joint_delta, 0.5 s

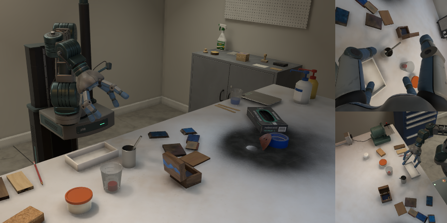R joints 37 2 -25 127 -52 46 75, 517 -106 1122, 56 25 -79, 40 -92 0, 106, tips 0 -62 158, 102 0 154, 0 62 158, -86 0 155. Torso joints 581. Camera 1538 -798 1592, -66 66 -36, 69 72 4

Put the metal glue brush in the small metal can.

done
